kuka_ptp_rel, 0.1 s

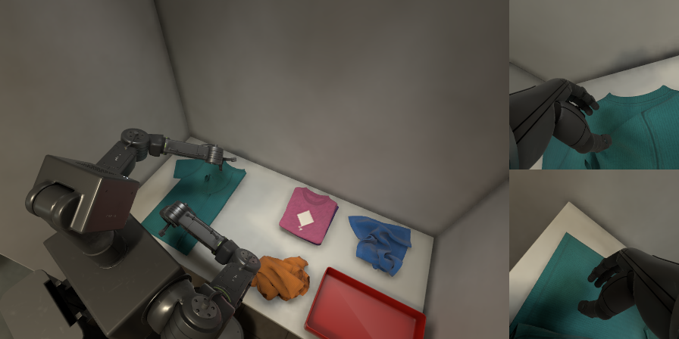R joints 41 -7 -89 93 36 -61 8, 248 244 69, 0 0 -100, 2 100 0, 29, tips 12 18 105, 18 60 106, 3 60 105, -10 61 102, -24 62 92. L joints 73 43 -100 83 41 -74 106, 590 301 83, -1 0 -100, -65 -76 1, 39, tips 13 -14 104, 18 -65 105, 3 -66 105, -11 -66 102, -24 -67 92. Torso joints 795. Base. Camera 91 -365 1069, 46 42 -78, 66 -75 -1

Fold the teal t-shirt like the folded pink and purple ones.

R: PTP_REL {A1 -0.06, A2 -0.26, A3 0.10, A4 -0.50, A5 -0.17, A6 0.01, A7 0.23}
R: GRIP(28.9)
L: PTP_REL {A1 0.63, A2 -1.45, A3 -1.15, A4 -1.79, A5 1.69, A6 -1.38, A7 2.73}
L: GRIP(39.5)
